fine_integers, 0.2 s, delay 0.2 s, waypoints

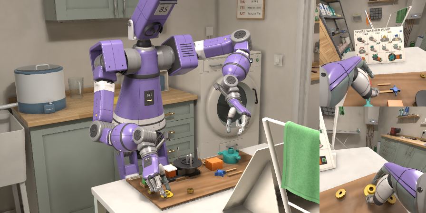R 551 -224 31, 34 33 -88, 70 -71 0, 21, tips 15 21 124, 15 72 125, 6 43 74, -10 40 66. L 481 149 167, 12 -46 -88, -97 -25 0, 19, tips 15 -23 124, 15 -70 125, 6 -44 74, -10 -40 66. Base. Camera 1665 -889 665, -84 49 -24, 51 86 -3
55052,-22447,3059,-26682,-10904,-6664,2146,1528,2130,12440,1514,7223,12512,644,4329,7388,-1007,4023,6613,48128,14942,16667,22074,-17072,5526,1934,1462,-2273,12430,1503,-7044,12530,612,-4370,7401,-979,-4027,6570,0,0,0

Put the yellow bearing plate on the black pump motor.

55050,-22449,3068,-26684,-10949,-6643,999,1533,2791,12441,1527,6543,12520,641,4330,7399,-1006,4023,6623,48122,15008,16679,22074,-17072,5524,1918,1491,-2268,12489,1519,-7048,12578,605,-4368,7409,-978,-4026,6579,31,13,1
